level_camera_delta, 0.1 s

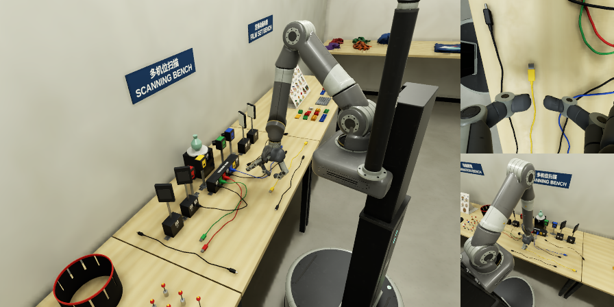R 141 885 1188, -8 100 -6, -82 -3 58, 17, tips 0 -21 158, 30 125 157, 0 19 160, -30 125 157. Base. Camera 956, -4 52 85, 100 8 0

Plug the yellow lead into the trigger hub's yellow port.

R506506497500499499500t500500500i500499500m500500500r500500500 B500500500
